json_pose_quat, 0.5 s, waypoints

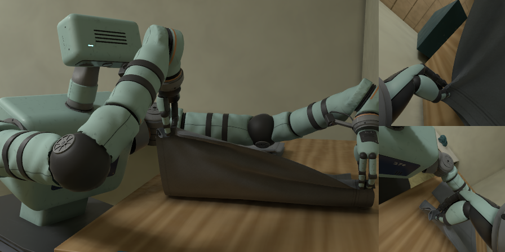R 357 67 182, -1 -1 -100, -49 87 -1, 0, tips 11 35 104, 18 46 105, 4 48 105. L 704 307 73, 0 0 -100, -49 87 0, 1, tips 12 -28 105, 18 -42 106, 3 -41 106. Base. Camera 1002 -621 325, -64 76 -14, 76 65 0
{"right": {"position": [0.357, 0.067, 0.182], "rotation": [0.004, 0.254, -0.967, 0.004], "gripper": 0.000, "thumb": [0.011, 0.035, 0.104], "index": [0.018, 0.046, 0.105], "middle": [0.004, 0.048, 0.105]}, "left": {"position": [0.704, 0.307, 0.073], "rotation": [0.001, -0.254, 0.967, 0.000], "gripper": 0.001, "thumb": [0.012, -0.028, 0.105], "index": [0.018, -0.042, 0.106], "middle": [0.003, -0.041, 0.106]}, "base": [0.000, 0.000, 0.000]}

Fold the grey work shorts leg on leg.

{"right": {"position": [0.336, 0.103, 0.210], "rotation": [0.003, 0.253, -0.967, 0.001], "thumb": [0.018, 0.068, 0.083], "index": [0.016, 0.025, 0.093], "middle": [0.004, 0.035, 0.099]}, "left": {"position": [0.700, 0.314, 0.082], "rotation": [0.001, -0.255, 0.967, 0.001], "gripper": 0.000, "thumb": [0.018, -0.065, 0.084], "index": [0.014, -0.016, 0.089], "middle": [0.005, -0.028, 0.097]}}
